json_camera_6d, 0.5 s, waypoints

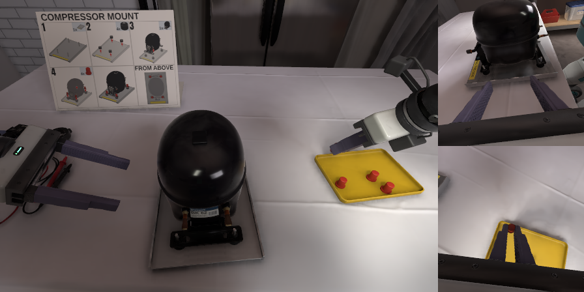R 290 4 498, -16 31 94, 95 -23 23, 14. L -197 71 406, 84 31 44, 12 69 -71, 86. Base. Head 3 44. Camera 1168, 0 -72 -69
{"right": {"position": [0.290, 0.004, 0.498], "rotation": [-0.283, -0.925, 0.253, 0.946, -0.225, 0.233], "gripper": 0.014}, "left": {"position": [-0.197, 0.071, 0.406], "rotation": [0.529, -0.650, -0.546, 0.117, 0.693, -0.711], "gripper": 0.086}, "base": [0.000, 0.000, 0.000], "head": [0.058, 0.760]}

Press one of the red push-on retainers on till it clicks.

{"right": {"position": [0.210, -0.009, 0.500], "rotation": [-0.685, -0.727, 0.041, 0.613, -0.545, 0.573], "gripper": 0.000}, "left": {"position": [-0.197, 0.071, 0.406], "rotation": [0.529, -0.650, -0.546, 0.117, 0.693, -0.712], "gripper": 0.086}, "base": [0.000, 0.000, 0.000], "head": [0.058, 0.760]}
